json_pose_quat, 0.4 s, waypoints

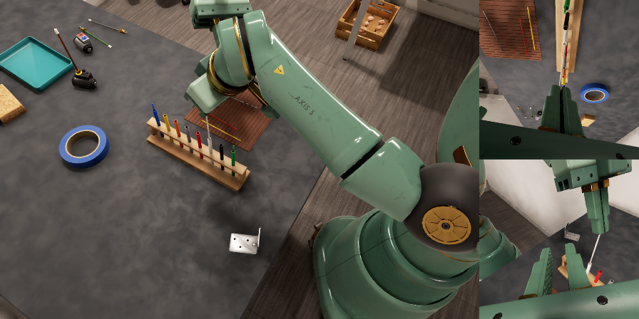R 504 -253 259, -22 89 -41, 93 32 19, 18. L 555 -155 234, 32 -33 -89, 71 70 0, 2. Camera 517 250 705, -3 -52 -86, -100 4 1
{"right": {"position": [0.504, -0.253, 0.259], "rotation": [0.391, -0.445, -0.711, -0.379], "gripper": 0.018}, "left": {"position": [0.555, -0.155, 0.234], "rotation": [0.216, 0.376, 0.896, -0.093], "gripper": 0.002}}

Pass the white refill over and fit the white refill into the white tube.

{"left": {"position": [0.557, -0.158, 0.195], "gripper": 0.000}}
